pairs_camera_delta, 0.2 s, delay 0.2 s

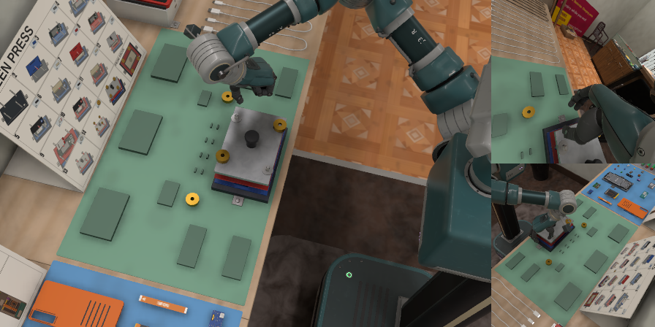R 11 -158 1180, -1 50 87, 83 -48 29, 40, tips 15 19 124, 24 74 126, 6 74 125, -10 40 66, -21 39 59. Base. Camera 1051, 2 -49 -87

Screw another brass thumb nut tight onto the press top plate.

position x=-26 y=-23 z=+19 rotation rx=+0.8 ry=-26.1 rz=-45.6 grip=+1 thumb thumb_x=+0 thumb_y=+0 thumb_z=+0 index index_x=+0 index_y=+0 index_z=+0 middle middle_x=+0 middle_y=+0 middle_z=+0 ring ring_x=+0 ring_y=+0 ring_z=+0 little little_x=+0 little_y=+0 little_z=-1 | base forward=+0 left=+0 turn_left=+0.0
